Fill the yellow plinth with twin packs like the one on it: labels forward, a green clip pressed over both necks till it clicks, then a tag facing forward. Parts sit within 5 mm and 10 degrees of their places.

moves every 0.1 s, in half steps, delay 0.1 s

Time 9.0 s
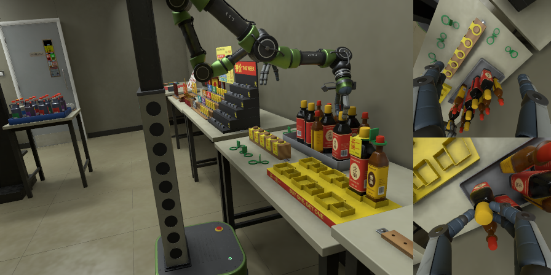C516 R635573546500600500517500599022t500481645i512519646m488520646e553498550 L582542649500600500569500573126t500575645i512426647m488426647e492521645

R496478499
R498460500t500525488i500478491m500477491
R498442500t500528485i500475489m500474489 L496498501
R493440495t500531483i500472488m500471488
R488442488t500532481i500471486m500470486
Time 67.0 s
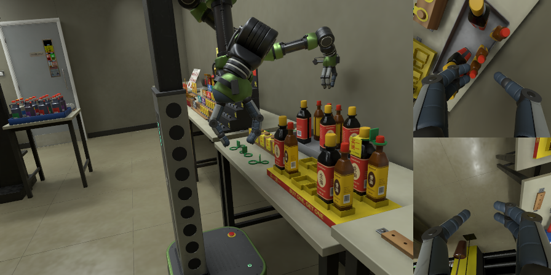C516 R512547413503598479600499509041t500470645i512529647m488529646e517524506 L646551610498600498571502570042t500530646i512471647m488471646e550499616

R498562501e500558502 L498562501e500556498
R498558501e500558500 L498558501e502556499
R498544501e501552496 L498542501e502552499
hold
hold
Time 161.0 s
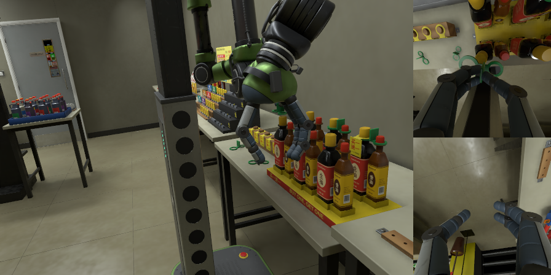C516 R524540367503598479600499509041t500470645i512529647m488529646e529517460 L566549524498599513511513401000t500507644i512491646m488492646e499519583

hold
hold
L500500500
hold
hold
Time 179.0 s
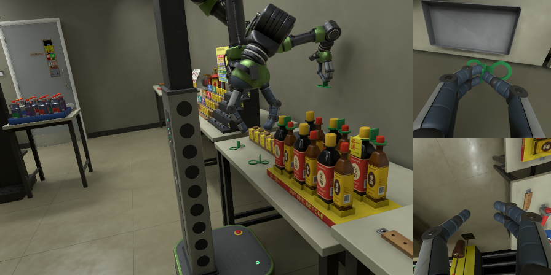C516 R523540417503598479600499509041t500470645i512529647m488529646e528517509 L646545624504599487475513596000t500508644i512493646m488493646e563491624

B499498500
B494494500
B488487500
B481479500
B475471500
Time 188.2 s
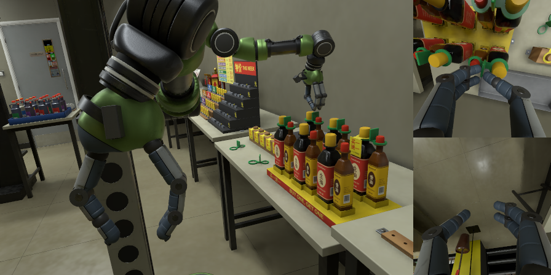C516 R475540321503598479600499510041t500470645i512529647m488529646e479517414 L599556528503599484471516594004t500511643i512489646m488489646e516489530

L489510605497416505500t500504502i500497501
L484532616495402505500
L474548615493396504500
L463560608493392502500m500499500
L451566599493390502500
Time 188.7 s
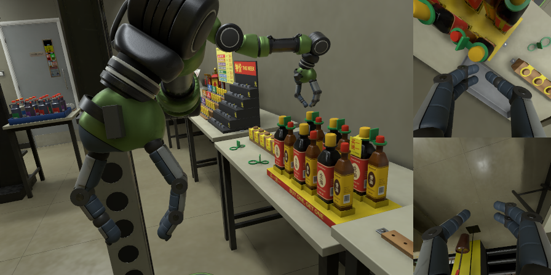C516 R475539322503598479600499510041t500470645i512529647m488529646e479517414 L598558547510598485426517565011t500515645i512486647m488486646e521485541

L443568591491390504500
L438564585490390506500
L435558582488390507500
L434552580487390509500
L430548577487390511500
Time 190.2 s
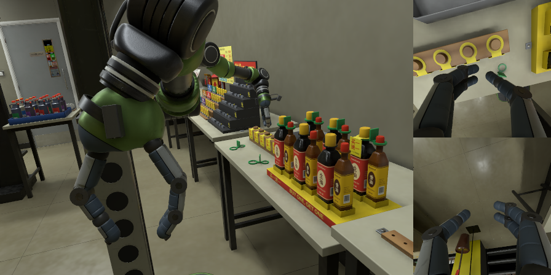C516 R475539322503598479600499510041t500470645i512529647m488529646e479517414 L564588597509599494500495400012t500515645i512486647m488486646e495499571

L434540572496390509500
L434540572496388509500
L434538572497388510500
L434538572498388508500
L432538571500390508500
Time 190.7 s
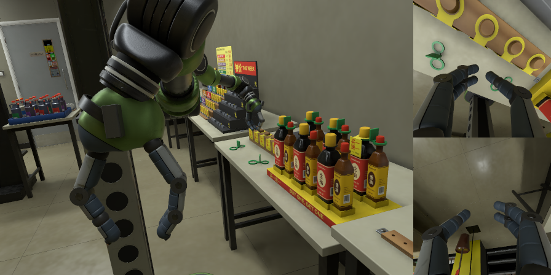C516 R475539322503598479600499510041t500470645i512529647m488529646e479517414 L552596612505600496569494428012t500515645i512486647m488486646e481506571

L432538571500390506500
L432538571500390506500
L434538572503390505500
L437538568503396505500
L445534562503404505500
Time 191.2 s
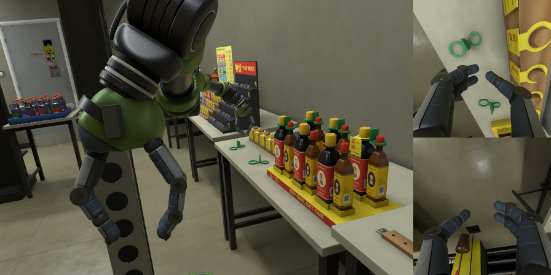C516 R475539322503598479600499510041t500470645i512529647m488529646e479517414 L539604627502600498600498497012t500515645i512486647m488486646e472510568

L456526549503426503500
L469518533503448503500
L483508518504470501500
hold
hold
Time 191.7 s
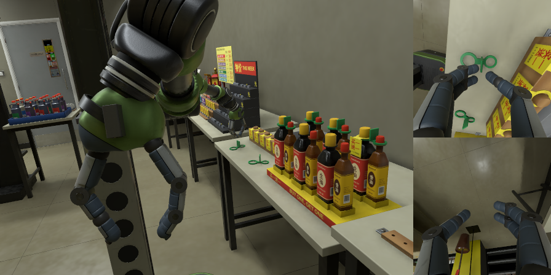C516 R475539322503598479600499510041t500470645i512529647m488529646e479517414 L531609636500600500589500545012t500515645i512486647m488486646e471511568

hold
L498500499
hold
hold
L499510498
L499524498
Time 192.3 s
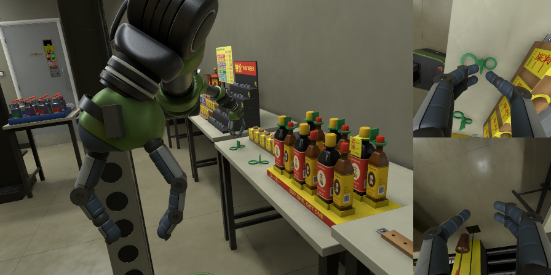C516 R475539322503598479600499510041t500470645i512529647m488529646e479517414 L531610637500600500588500547012t500515645i512486647m488486646e471511568

L499536496498502499500
L501542498
L500538500
L498530501
L496518499
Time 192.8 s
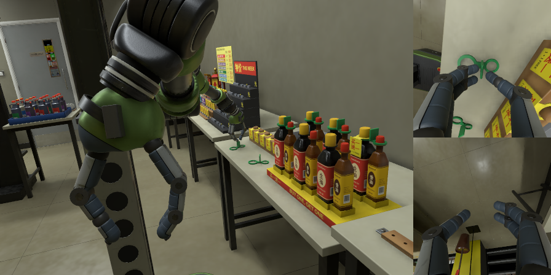C516 R475539322503598479600499510041t500470645i512529647m488529646e479517414 L531616636500600499589500546012t500515645i512486647m488486646e475507574

L496508499
hold
hold
hold
hold
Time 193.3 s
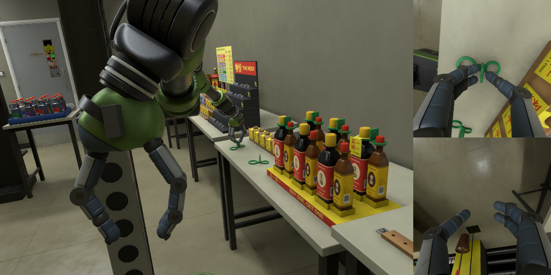C516 R475539322503598479600499510041t500470645i512529647m488529646e479517414 L531619636500600500589500546012t500515645i512486647m488486646e477505577

hold
hold
L501498498
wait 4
L498500499500498500500t500496500i500505500m500505500
L498500499502498501500
Lt500496500i500506500m500505500
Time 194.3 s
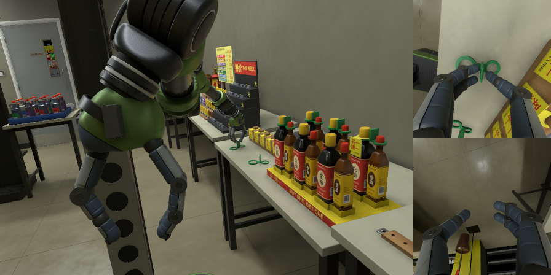C516 R475539322503598479600499510041t500470645i512529647m488529646e479517414 L531619636500600500589500546011t500514645i512487647m488486646e477505577

L498498499t500496500i500506500m500505500
Lt500496500i500506500m500505500
L498496499t500499500i500502499m500501500
L498486499t500486493i500511494m500510495
L499470496500502500500t500473483i500521487m500520488
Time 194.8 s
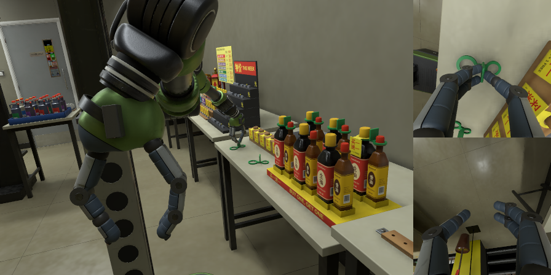C516 R475539322503598479600499510041t500470645i512529647m488529646e479517414 L531618636500600500588500547002t500511646i512492648m488491647e477506576

L506444477500508500500t500466475i500528483m500528483
L515424450500516500500t500468477m500527484
L527408414502528501500t500469478
L536400387504538501500t500470479i500528483
L545398369504544501500
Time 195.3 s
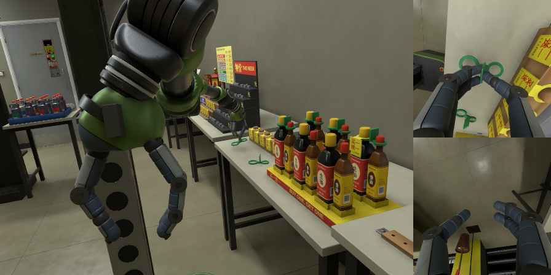C516 R475539322503598479600499510041t500470645i512529647m488529646e479517414 L533608630500600501592500540000t500508643i512493646m488492646e469513563

L549400360502548501500
L550404358502550501500
L550406356502552501500
L550406356501552502500
L550406356501552502500
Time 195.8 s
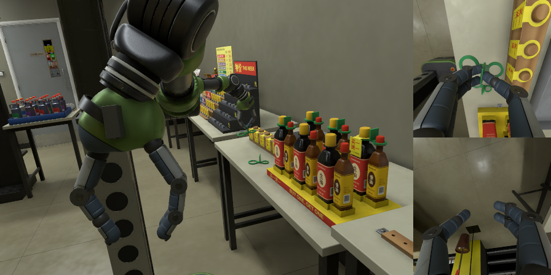C516 R475539322503598479600499510041t500470645i512529647m488529646e479517414 L542589603500600504600500510000t500508643i512493646m488492646e458518546

L550406356501552502500
L551406354501552502500
L552404356501552502500
L552404356499552502500
L552406356499552502500
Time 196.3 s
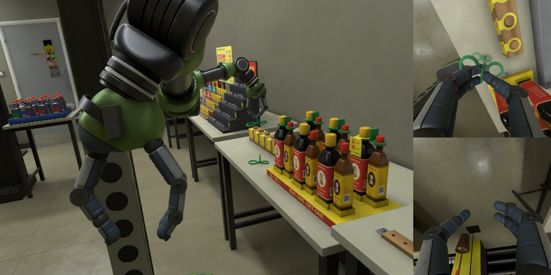C516 R475540322503598479600499510041t500470645i512529647m488529646e479517414 L551570574499600507597502475000t500508643i512493646m488492646e455519541

L552408355499552502500
L553414353501552502500m500528483
L552422350501552504500
L554440347503554505500
L554458340502556507500
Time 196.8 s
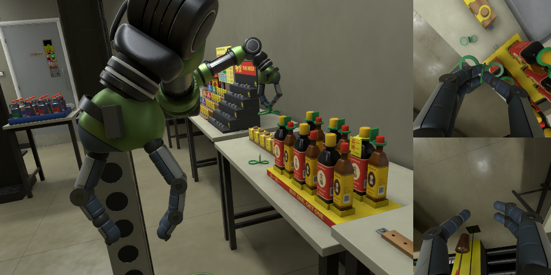C516 R475540322503598479600499510041t500470645i512529647m488529646e479517414 L560552545500600509582505443000t500508643i512493646m488492646e463518539

L555476337504556509500
L556486335504556509500
L556494335502556509500
L555500337500556508500
L551506346500552508500
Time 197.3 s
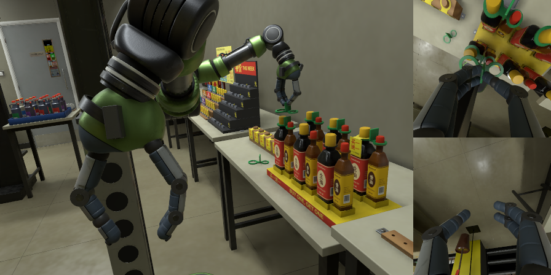C516 R475540322503598479600499510041t500470645i512529647m488529646e479517414 L570547513498599513555512417000t500508643i512493646m488492646e479513533

L545510361498546508500
L534512393498536506500
L522510425497524503500
L511506459498514501500
hold
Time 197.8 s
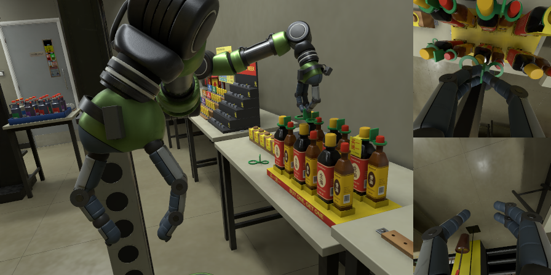C516 R475540321503598479600499510041t500470645i512529647m488529646e479517414 L578549486497599514526514404000t500508643i512493646m488492646e495505522

Lt500470480
hold
hold
hold
hold
hold
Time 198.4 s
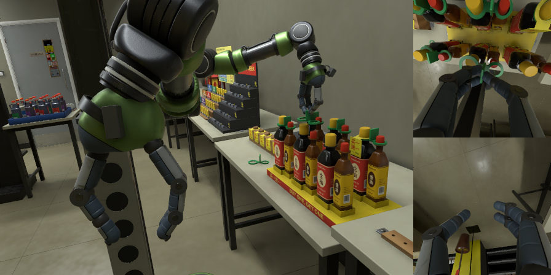C516 R475540322503598479600499510041t500470645i512529647m488529646e479517414 L579550484497599513524514404000t500508644i512493646m488492646e495505521

L497498503
hold
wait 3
L496506501500498500500
L495512503
L495524503502496499500
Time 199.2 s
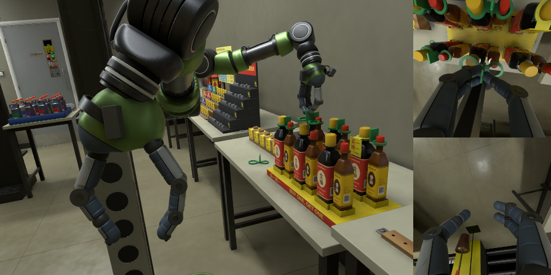C516 R475540322503598479600499510041t500470645i512529647m488529646e479517414 L579550484497599513525513404000t500508644i512493646m488492646e495505522

L495532503
L495538503
L497536503
L498530501t500471481i500529482m500529482
L498524501
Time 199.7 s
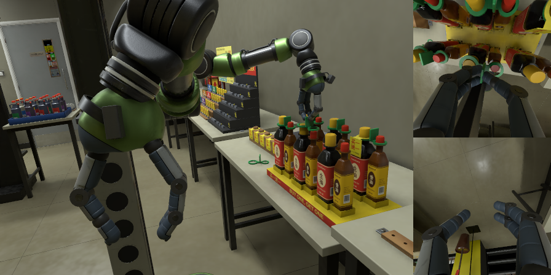C516 R475540322503598479600499510041t500470645i512529647m488529646e479517414 L578556485497599514526514405000t500508644i512493646m488492646e494505522

hold
hold
hold
L498500501
hold
hold
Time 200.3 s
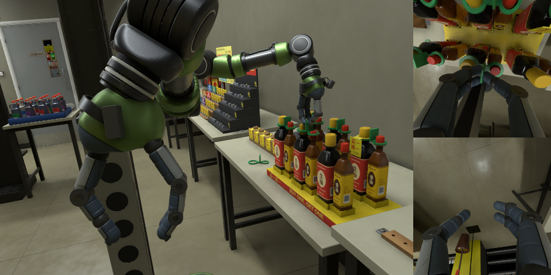C516 R475540322503598479600499510041t500470645i512529647m488529646e479517414 L578559485497599514526514405000t500508644i512493646m488492646e494506522

L498506501
L498514501
L498522501
L496524501
L498528501
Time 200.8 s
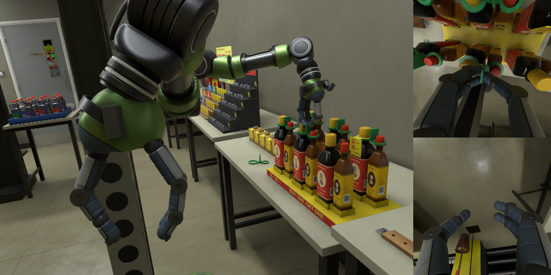C516 R475540322503598479600499510041t500470645i512529647m488529646e479517414 L578562485497599514526514405000t500508644i512493646m488492646e494506522

L495532503
L495538503
L495542505t500469479i500528484m500527485
L495542505
hold
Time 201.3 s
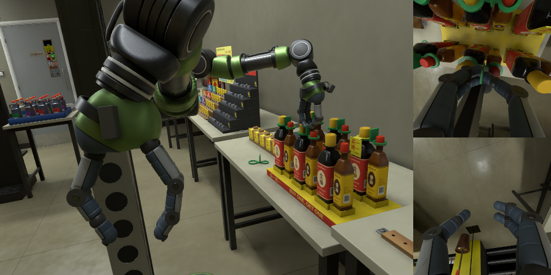C516 R474540322503598479600499510041t500470645i512529647m488529646e479517414 L579563484499599514526514405000t500507643i512493646m488492645e494505522

hold
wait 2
L493528511
L491516510
L494506509
L494498507
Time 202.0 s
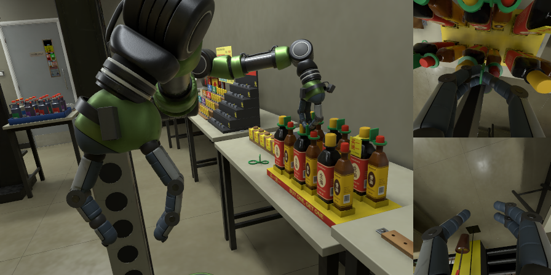C516 R474540321503598479600499510041t500470645i512529647m488529646e479517414 L579563484498599514526514405000t500507642i512492646m488492645e494505521

L494496507
L495494505
L495494505
L495494503
hold
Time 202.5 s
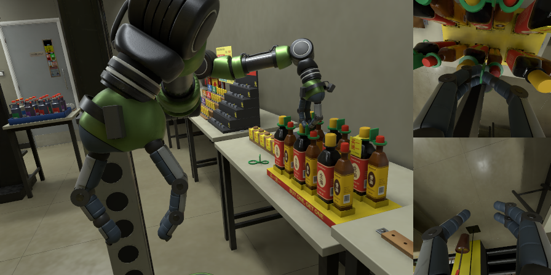C516 R475539322503598479600499510041t500470645i512529647m488529646e479517414 L578562485497599514526515405000t500507643i512492646m488492646e493506522

hold
hold
L498498499t500483491i500515493m500515493
L498496499t500500499i500501500m500501500
L498482501t500501500i500499500m500499500
L495466503t500502500i500497500m500497500
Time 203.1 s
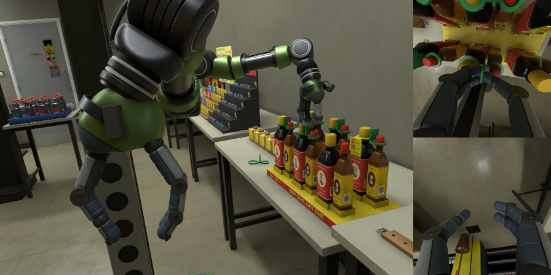C516 R475539321503598479600499510041t500470645i512529647m488529646e479517414 L578562485497599514526514405002t500510644i512491647m488491647e493506522

L489452512498496499500t500502499i500497499m500497499
L477450523498492499500
L456468550497484497500t500501500i500496500m500497500
L434492578498476493500t500502502
L414524606496468493500t500503502m500498501
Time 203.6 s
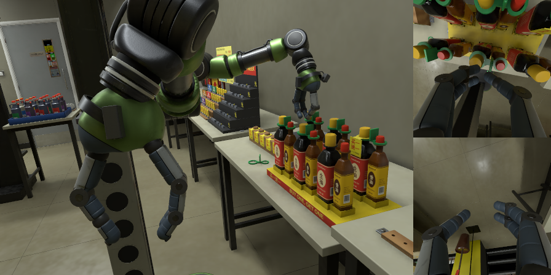C516 R475540321503598479600499510041t500470645i512529647m488529646e479517414 L575554489498599513531513406007t500512643i512488646m488487646e491508524

L405546620494462490500
L402562629492460490500t500502501i500499500
L408572631492458490500
L415578635492458490500
L423582637494456492500
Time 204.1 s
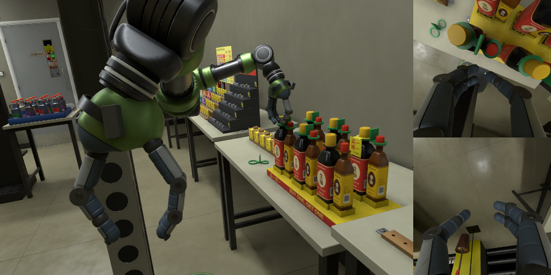C516 R475539322503598479600499510041t500470645i512529647m488529646e479517414 L558564514501600507555505417012t500515645i512486646m488486647e466517535

L433586639494456492500
L445590641493454494500
L461598641495454497500
L478608639496452499500
L491614638496450501500
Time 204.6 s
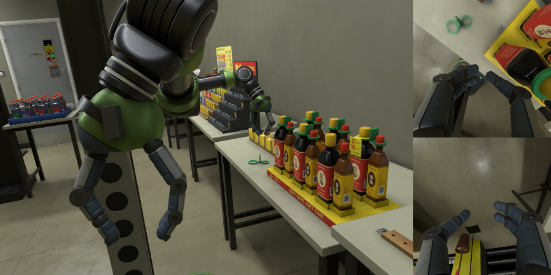C516 R475540322503598479600499510041t500470645i512529647m488529646e479517414 L548584544504600502580499440012t500515646i512486646m488486647e448519537

L500616636497450503500
L503610631497452503500
L504600619499456504500
L503578592499466502500
L502554565499476502500
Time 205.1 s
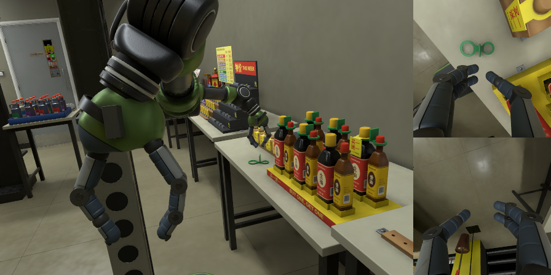C516 R475539322503598479600499510041t500470645i512529647m488529646e479517414 L549604567501600500594499466012t500515646i512486646m488486647e456518541

L501530537
hold
hold
hold
hold
L500512500
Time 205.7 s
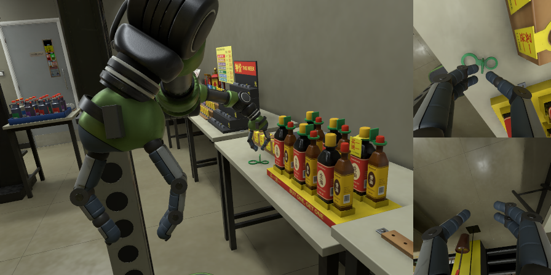C516 R475539322503598479600499510041t500470645i512529647m488529646e479517414 L550610573500600500596500474012t500515646i512486646m488486647e462518544

L500524500
L500538500
L500542500
L500538500
L498532499
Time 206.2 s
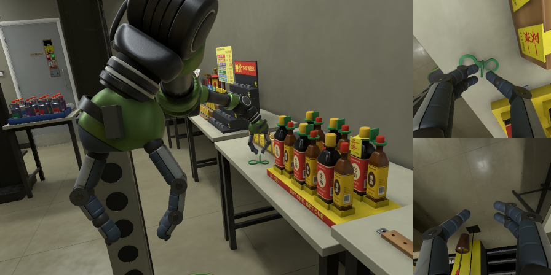C516 R475539322503598479600499510041t500470645i512529647m488529646e479517414 L550614573500600500596500474012t500515646i512486646m488486647e465517545

hold
hold
hold
hold
Lt500496500i500504500m500504500
Lt500495500i500505500m500505500
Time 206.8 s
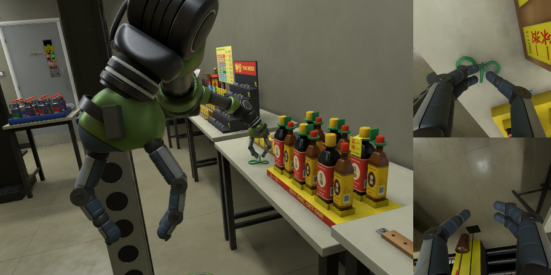C516 R475539322503598479600499510041t500470645i512529647m488529646e479517414 L550619573500600500596500474012t500515646i512486646m488486647e467516547

Lt500495500m500505500
Lt500495500i500505500m500505500
Lt500495500i500505500m500505500
L498498501t500499499i500501499m500501499
L498486499t500486492i500511494m500511494
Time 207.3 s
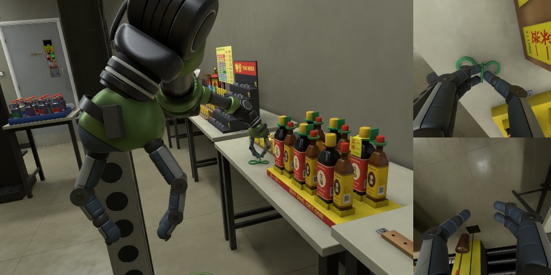C516 R475539322503598479600499510041t500470645i512529647m488529646e479517414 L550618573500600500596500474002t500510646i512491647m488491647e467516547

L499468498t500473483i500521489m500521488
L509438488502504501500t500466475i500527484m500528483
L521408475504510501500t500468477
L537382454506516502500i500527484
L549364438507522504500t500469479
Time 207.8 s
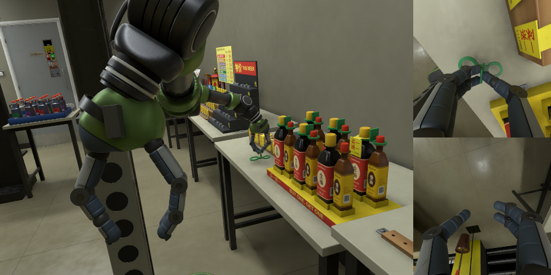C516 R475539322503598479600499510041t500470645i512529647m488529646e479517414 L552611571500600501596500472000t500507643i512491646m488492646e464517544

L559356426509526504500
L562352421511530505500
L564352420511530507500
L563354417511530507500
L563354415511530507500
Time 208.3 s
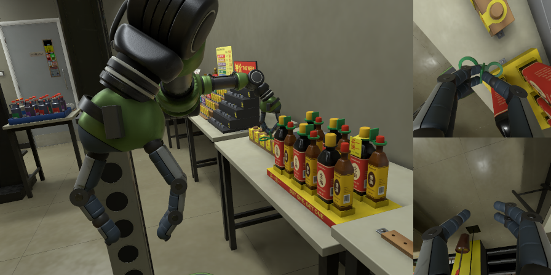C516 R475540322503598479600499510041t500470645i512529647m488529646e479517414 L562583557498600508589505455000t500507644i512491646m488492646e464517541

L561358410510530509500
L554364403508532508500
L547378392506532510500
L541404376504532509500
L534432362500532508500
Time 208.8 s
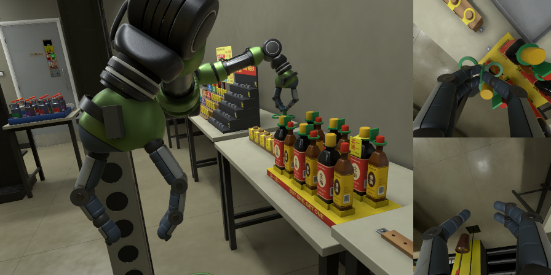C516 R475540322503598479600499510041t500470645i512529647m488529646e479517414 L574556539496599516577513438000t500507644i512491646m488492646e477514538

L532462347498532506500
L530480336495532505500
L530492330495532505500
L529496328493532504500
L527498327493532504500
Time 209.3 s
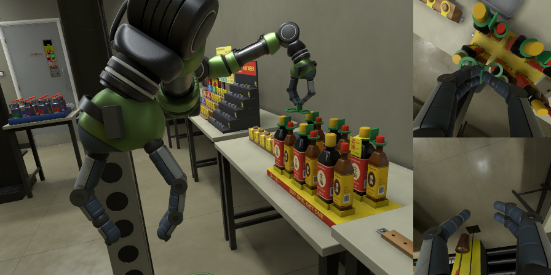C516 R475540321503598479600499510041t500470645i512529647m488529646e479517414 L580547508495598517561517423000t500507644i512492646m488492646e489509529

L527500327493532502500t500470480i500528484m500528483
L528502330493532502500
L527504331493530502500
L525506339493530502500
L522508351494526500500
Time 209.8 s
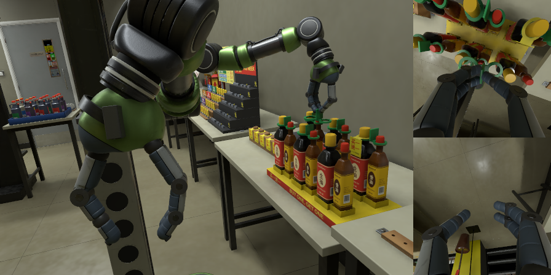C516 R475540322503598479600499510041t500470645i512529647m488529646e479517414 L585547473495599515542516411000t500507644i512492646m488492646e501499515

L518510383496522501500
L511508418496516499500
L505506456
L501502482
hold
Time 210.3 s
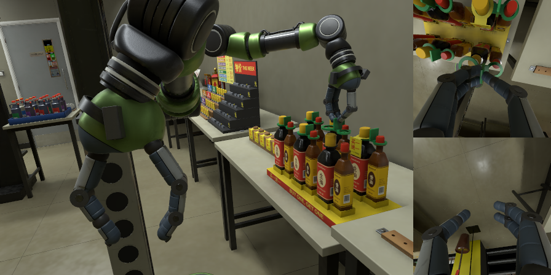C516 R475540321503598479600499510041t500470645i512529647m488529646e479517414 L588550450496599513529514405000t500507644i512492646m488492646e509487503

hold
hold
hold
L498504501500502500500
L498512501
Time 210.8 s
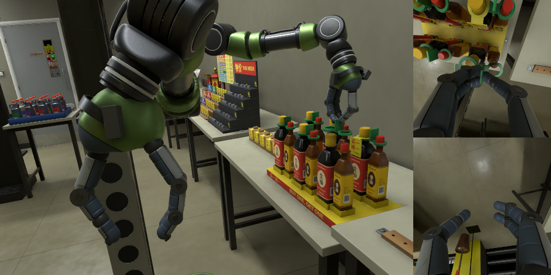C516 R475540322503598479600499510041t500470645i512529647m488529646e479517414 L588550449496599513528513405000t500507644i512492646m488492646e510487502

L498524501
L498532501500502500500
L498536501t500471481i500528483m500529483
L498534501
L498528501
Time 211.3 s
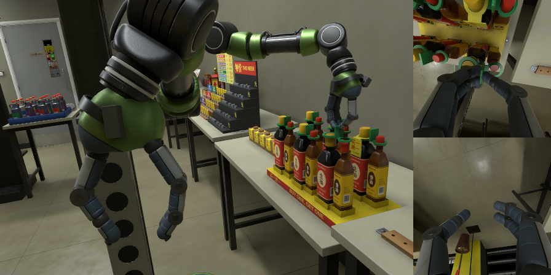C516 R475540322503598479600499510041t500470645i512529647m488529646e479517414 L588555449496599513527513405000t500507644i512492646m488492646e511485502

L498522501
L498512501501500498500
hold
hold
hold
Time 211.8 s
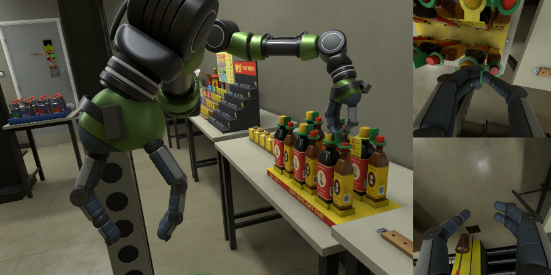C516 R475540322503598479600499510041t500470645i512529647m488529646e479517414 L588559449497599513527514405000t500507644i512492646m488492646e511484501

L495508503
L495516503
L495522503
L498524501
L498526501
